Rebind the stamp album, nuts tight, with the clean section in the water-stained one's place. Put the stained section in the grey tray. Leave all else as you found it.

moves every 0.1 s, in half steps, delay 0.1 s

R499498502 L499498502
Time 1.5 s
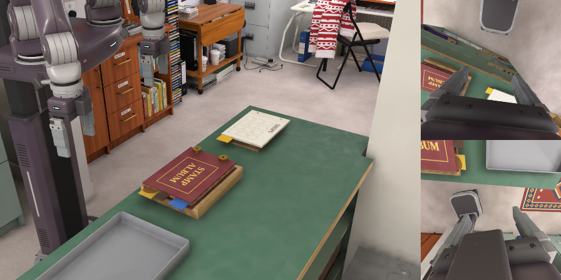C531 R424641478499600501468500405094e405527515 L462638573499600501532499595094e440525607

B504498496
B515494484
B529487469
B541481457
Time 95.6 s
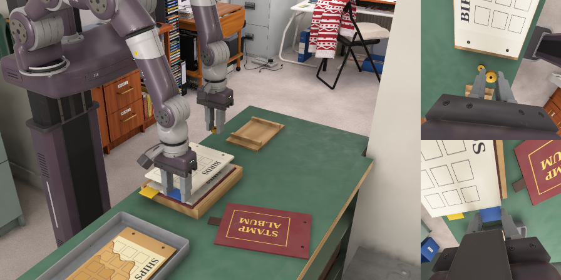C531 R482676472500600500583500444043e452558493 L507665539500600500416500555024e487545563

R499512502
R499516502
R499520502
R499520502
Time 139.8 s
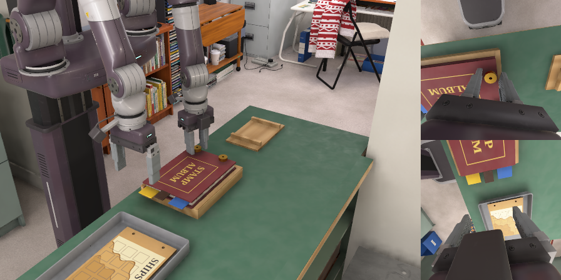C531 R460654465500600500583500444094e435537492 L494677532500600501571499570038e481555553

L501498502499380502500
L499500502499382502500
L499500502500382500500
L499498502500382500500
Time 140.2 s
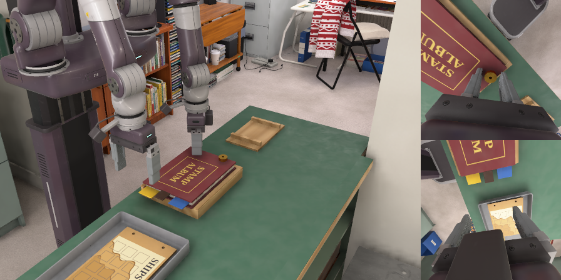C531 R460654465500600500583500444094e435537492 L494677532500600500490500600038e481555554

L498498501498382501500
L499498502498382501500
L499498502500382500500
L501498502500382500500
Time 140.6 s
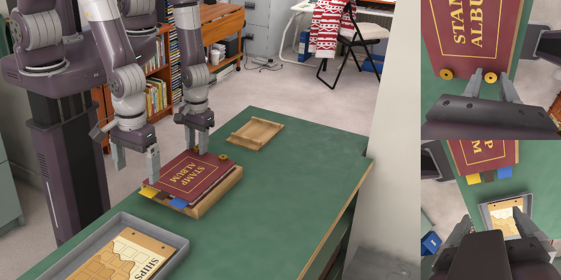C531 R460654465500600500583500444094e435537492 L494677532500600500417500556038e481555554

L499498502498382501500
L499498502498388501462
L499498502500430500500
L499500502500476500500
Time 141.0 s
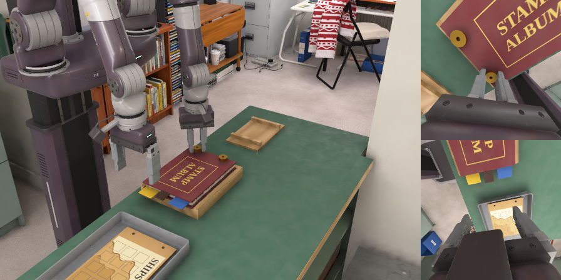C531 R460654465500600500583500444094e435537492 L494677532500600500403500477024e481555554

hold
hold
hold
L501500502500550500500
L501500502500598500500
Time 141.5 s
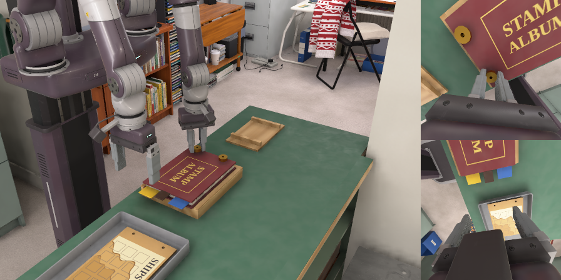C531 R460654465500600500583500444094e435537492 L494677532500600500403500477023e481555554

L501500502499618498500
L499500502499620498500
L499500502501620498500
L499500502501620498500
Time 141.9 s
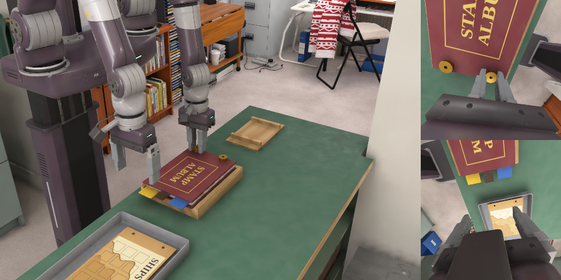C531 R460654465500600500583500444094e435537492 L494677532499600500420500559023e481555554

L499500502500618500500
L499500502500618500500
L499500502500618500500
L499500502502618499500
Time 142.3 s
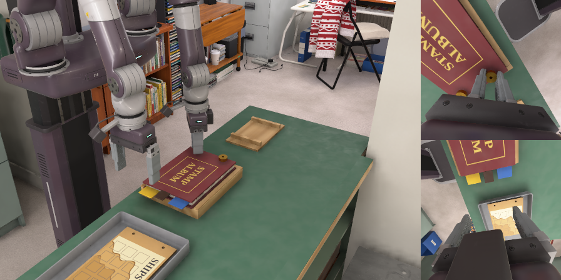C531 R460654465500600500583500444094e435537492 L494677532500600500495500600023e481555554

L499500502501620498500
L499500502499620498500
L499500504502620499500
L499500504502618499500
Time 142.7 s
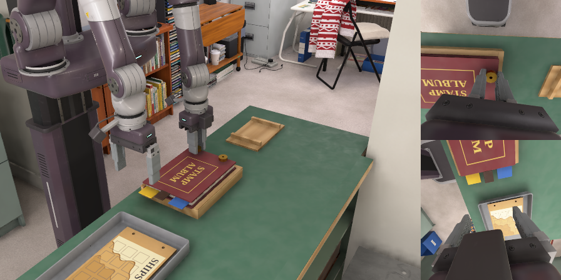C531 R460654465500600500583500444094e435537492 L494677532500600500575500566023e481555553

L499500504502618499500
L499500504501620498500
L499500504501620498500
L499500504501618498500
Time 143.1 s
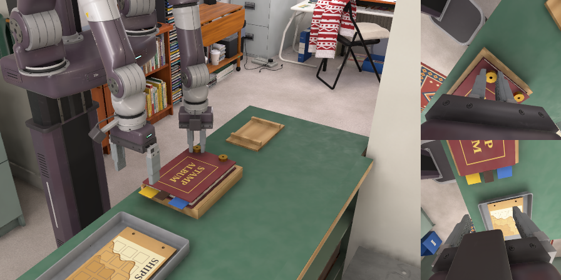C531 R460654465500600500583500444094e435537492 L494677532500600500600500495023e481555553

L499500504499618498500
L501500504499620498500
L501500504499620498500
L501500504499618498500
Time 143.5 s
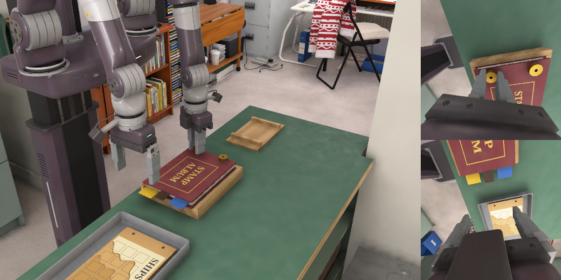C531 R460654465500600500583500444094e435537492 L493677532500600500550500413023e481555553

L501500504499618498500
L501500504499616498500
L501500502499604498500
L501500502499586498500
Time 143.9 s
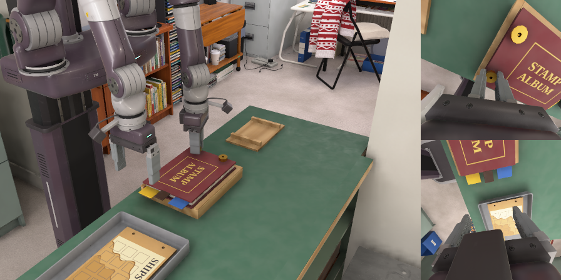C531 R460654465500600500583500444094e435537492 L493677532499600500466500406023e481555553

L501500502499562498500
L501500502499542498515
L501500502499522498500
hold
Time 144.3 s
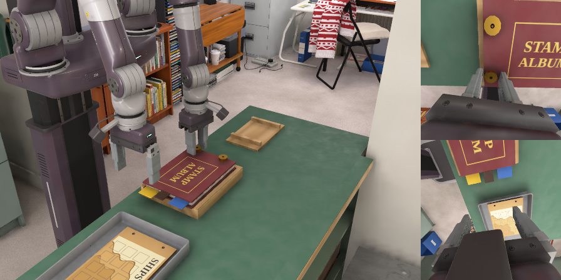C531 R460654465500600500583500444094e435537492 L494678532499600500431500428038e481555553

hold
L499496502500490500500
L499498502500450500500
L501498502498406501500
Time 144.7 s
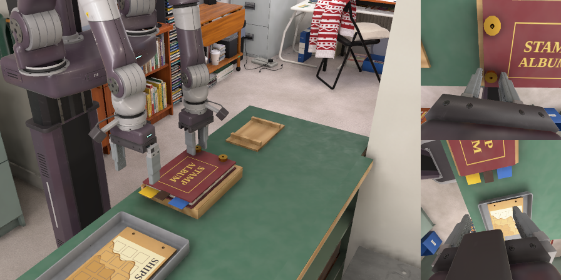C531 R460654465500600500583500444094e435537492 L494677532500600500435500424038e481555553

L501498502498386501500
L501498502500382500500
L498498501500382500500
L498498501500380500500
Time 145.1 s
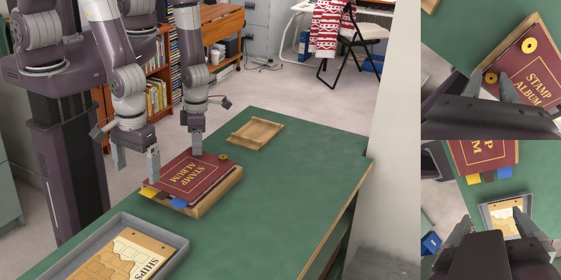C531 R460654465500600500583500444094e435537492 L494677532500600500502500400038e481555553

L499498502500382500500
L499500502498382501500
L501500502498380501500
L501498504498380501500
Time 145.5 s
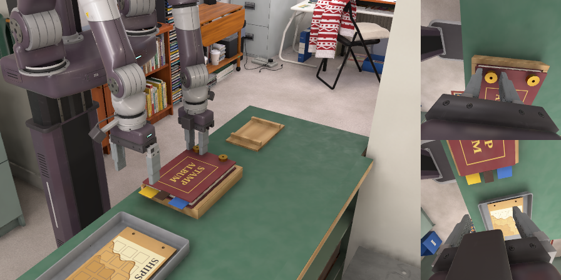C531 R460654465500600500583500444094e435537492 L494678532500600500585500448038e481555553

L499498502501382502500
L499498502501382502500
L499498502498382501500
L499498502498382501500
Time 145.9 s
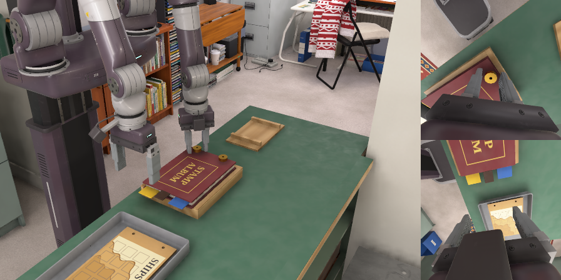C531 R460654465500600500583500444094e435537492 L494677532500600501594500533038e481555553

L499498502500382500500
L501498502500382500500
L501500502498380501500
L499500502498380501500
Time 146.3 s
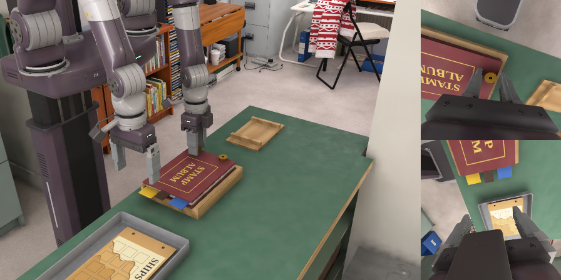C531 R460654465500600500583500444094e435537492 L494677532500600501534499594038e481555553

L499498502498382501500
L498498501498382501500
L499498502498382501500
L499498502501382502500
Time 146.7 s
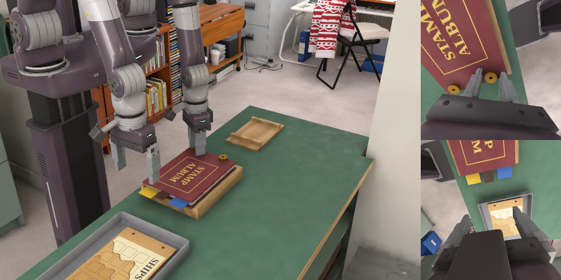C531 R460654465500600500583500444094e435537492 L494678532500600500448500586038e481555554

L499498502501382502500
L501500502498382501500
L499498502498382501500
L499498502500390500462
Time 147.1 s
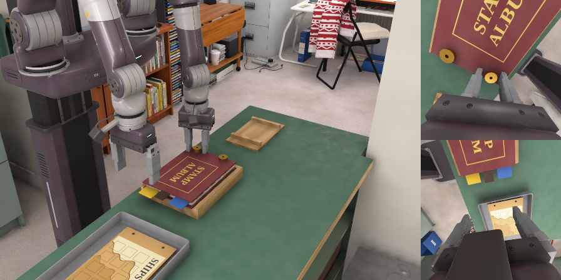C531 R460654465500600500583500444094e435537492 L494678532499600500401499514038e481555554

L499498502500432500500
L499498502500474500500
hold
hold
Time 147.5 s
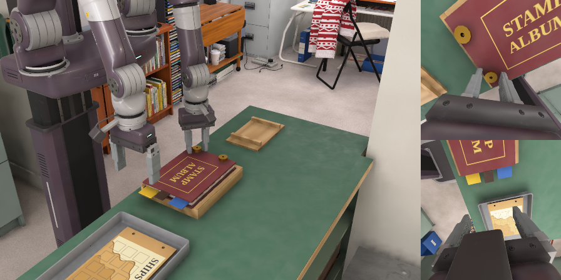C531 R460654465500600500583500444094e435537492 L494677532499600500404499473038e481555554

hold
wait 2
L501500502499550498500
L501500502499600498500
L500500500500618500500
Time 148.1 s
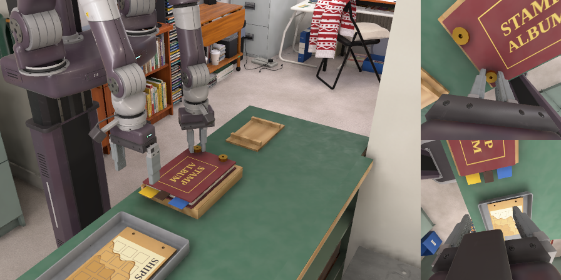C531 R460654465500600500583500444094e435537492 L494677532500600500401500486024e481555554

L499500502500618500500
L499500502499618498500
L499500502499618498500
L499500502499620498500
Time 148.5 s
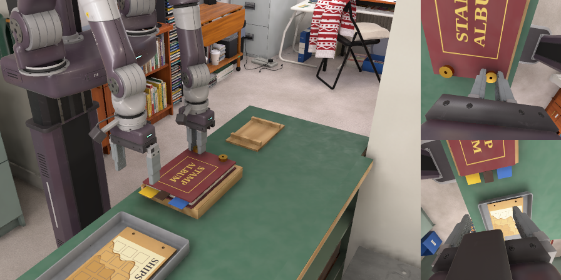C531 R460654465500600500583500444094e435537492 L494677532499600500427499568023e481555554

L499500502499620498500
L499500502501618498500
L499500502501618498500
L499500502500620500500
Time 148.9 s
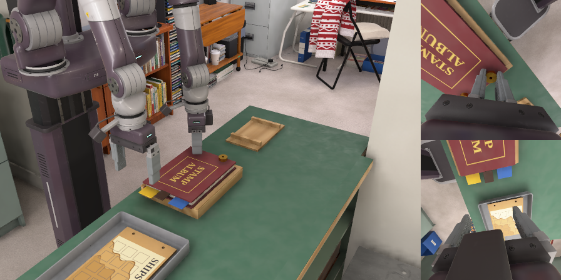C531 R460654465500600500583500444094e435537492 L494677532500600500496500600023e481555553

L499500502502620499500
L499500502502620499500
L499500502502618499500
L499500502502618499500
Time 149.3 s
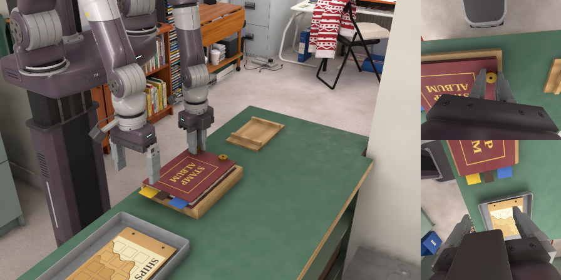C531 R460654465500600500583500444094e435537492 L494678532500600500582500558023e481555553

L499500502501618498500
L499500502499620498500
L499500502499620498500
L501500502501618498500
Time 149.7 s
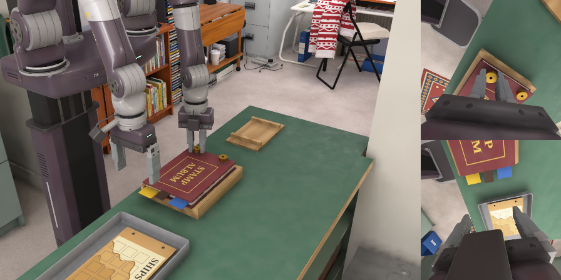C531 R460654465500600500583500444094e435537492 L494678532500600500596500473023e481555553

L501500502501618498500
L501500502499618498500
L501500502500620500500
L501500502499620498500
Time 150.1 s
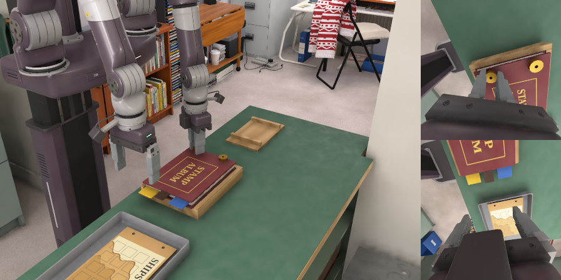C531 R460654465500600500583500444094e435537492 L494678532500600500550500413023e481555553

L501498502499616498500
L501498502499604498500
L501500502499586498500
L501498502499562498500
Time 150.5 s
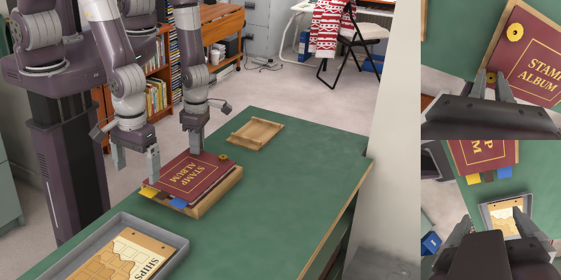C531 R460654465500600500583500444094e435537492 L494678532500600500458500409023e481555553

L501498502500542500515
L501498502500522500500
hold
hold
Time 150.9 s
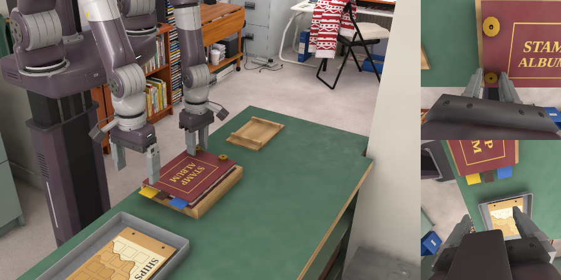C531 R460654465500600500583500444094e435537492 L494678532499600500430499428038e482555553

L497500503499492498500
L499500502500450500500
L499498502500406500500
L501498502500384500500
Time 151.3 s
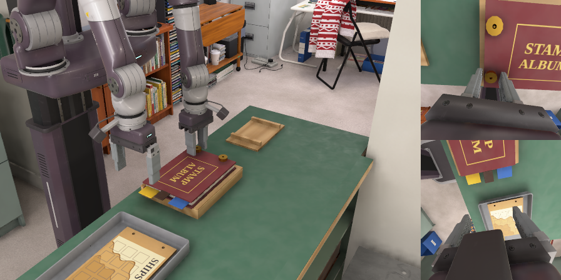C531 R460654465500600500583500444094e435537492 L494678532500600500442500419038e481555553

L499498502498380501500
L499498502498380501500
L499498502500380500500
L499498502501380502500
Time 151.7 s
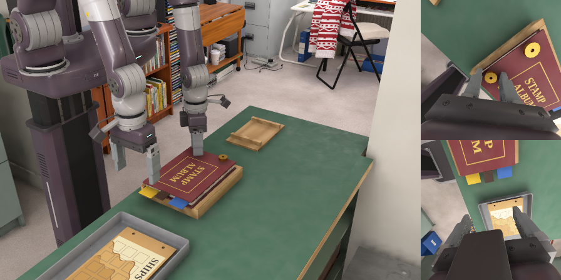C531 R460654465500600500583500444094e435537492 L494678532500600500525500403038e481555553

L499500502498380501500
L501500502498380501500
L499498502500382500500
L499498502501380502500
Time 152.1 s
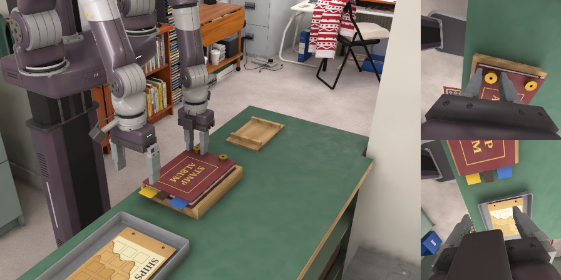C531 R460654465500600500583500444094e435537492 L494678532501600500586499449038e481555553

L499498502498380501500
L501498502498380501500
L501498502498382501500
L499498502498380501500
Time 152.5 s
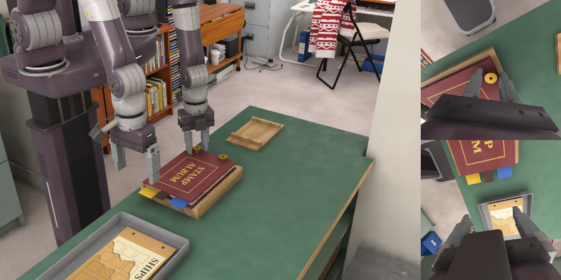C531 R460654465500600500583500444094e435537492 L494678532500600500589500545038e481555553

L499498502500388500462
L499498502501430502500
hold
L501500502498496501500
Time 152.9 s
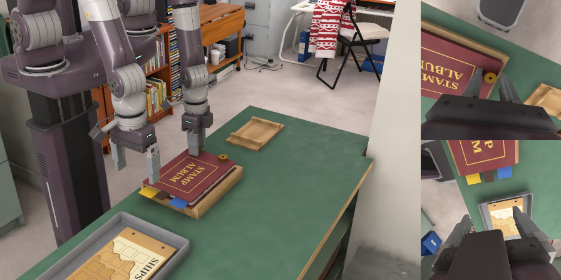C531 R460654465500600500583500444094e435537492 L494678532500600501535499594038e481555553

hold
L499498502
hold
hold
L499498502500548500500
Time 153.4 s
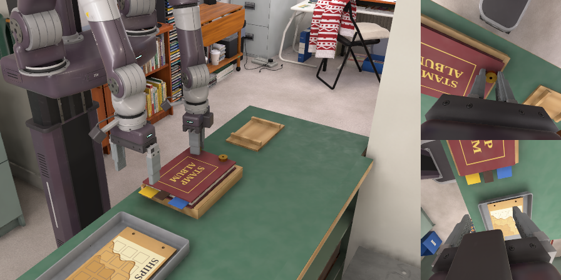C531 R460654465500600500583500444094e435537492 L494678532500600500533500594025e481555553

L499498502499598498500
L499498502501616498500
L499498502502616499500
L499498502502616499500
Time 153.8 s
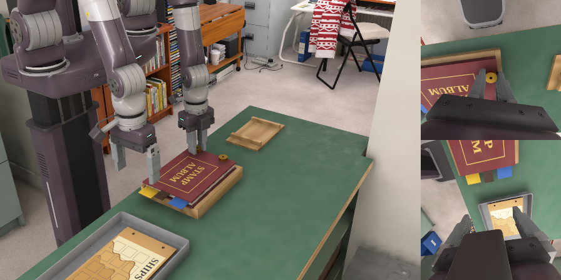C531 R460654465500600500583500444094e435537492 L494678532500600500585500553025e481555553

L499498502499616498500
L499498502499616498500
L499498504501618498500
L499498504501616498500
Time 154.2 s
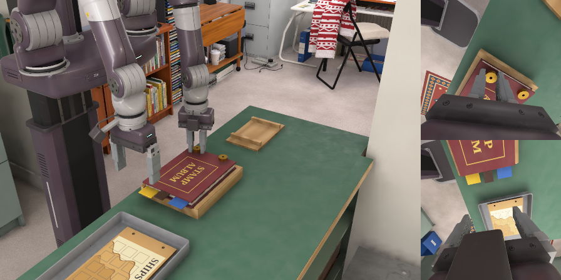C531 R460654465500600500583500444094e435537492 L494678532500600500598500480025e481555553

L501498502501616498500
L501498502499616498500
L501498502499616498500
L501498502499616498500
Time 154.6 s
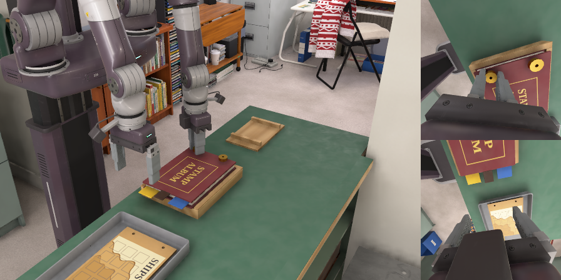C531 R460654465500600500583500444094e435537492 L494678532500600500538500408025e481555553

L499498502500618500500
L499498502500618500500
L499498502499610498500
L499498502499570498500
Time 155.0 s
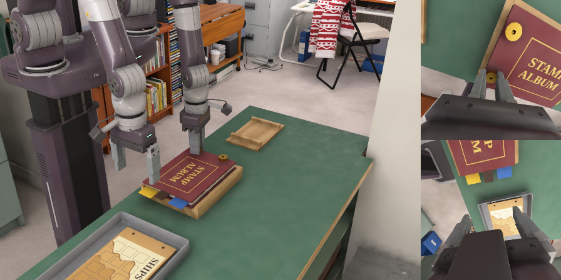C531 R460654465500600500583500444094e435537492 L494678532500600500464500407023e481555553

hold
hold
hold
L501500502500502500521
hold
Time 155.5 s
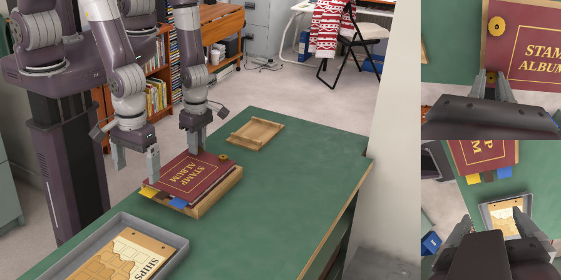C531 R460654465500600500583500444094e435537492 L494678532500600500438500422025e481555553

hold
L499498502
L499486502
L499462502
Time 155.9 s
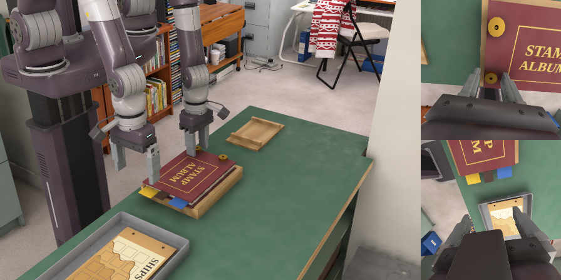C531 R460654465500600500583500444094e435537492 L494678532500600500437500422046e481555553

L498440513500500500514
L495426531
L495424552500500500522
L494432569
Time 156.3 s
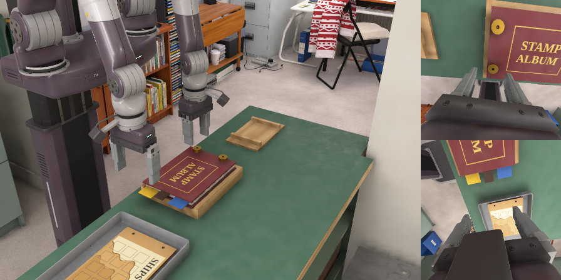C531 R460654465500600500583500444094e435537492 L494669534500600500437500422060e479545558

L492446571501500502512
L492460557
L496476537
L499488517
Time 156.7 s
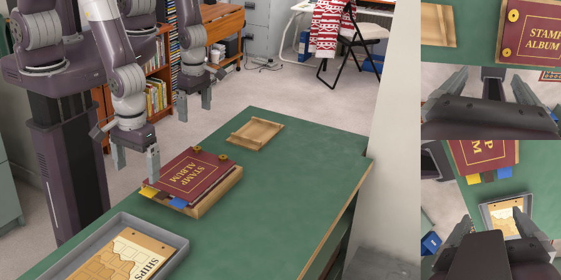C531 R460654465500600500583500444094e435537492 L492656547500600499437499422094e477533569

hold
hold
hold
hold
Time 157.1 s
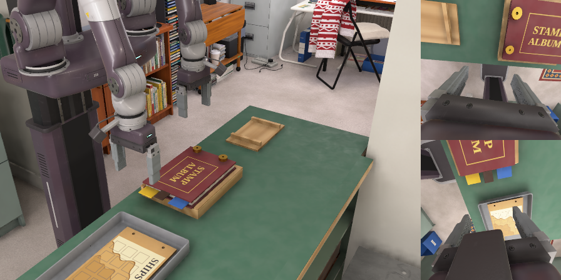C531 R460654465500600500583500444094e435537492 L492653550500600500437499422094e477531571

hold
hold
L499500502
hold
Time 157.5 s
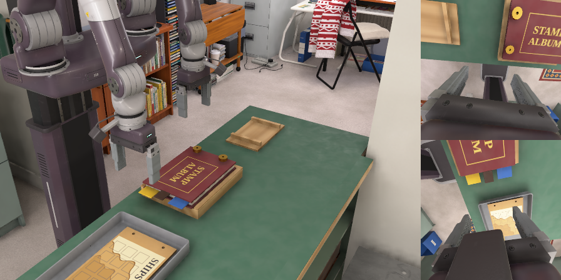C531 R460654465500600500583500444094e435537492 L492653550500600500437499422094e477531571

hold
hold
hold
hold
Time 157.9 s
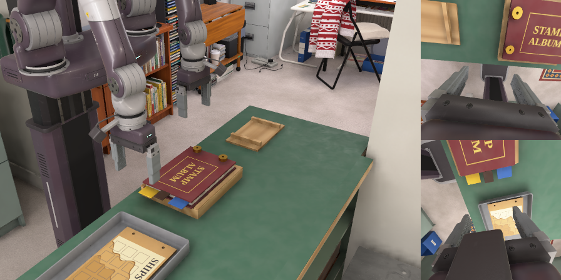C531 R460654465500600500583500444094e435537492 L492654550500600500437499422094e477531571

done
